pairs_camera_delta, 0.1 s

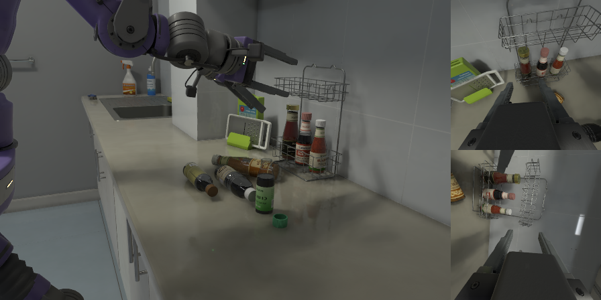R 126 -149 734, 80 14 58, 24 -96 -11, 55. L 77 -113 921, 70 58 41, 32 26 -91, 56. Camera 303, 1 -96 -27

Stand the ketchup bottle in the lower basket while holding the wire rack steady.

done
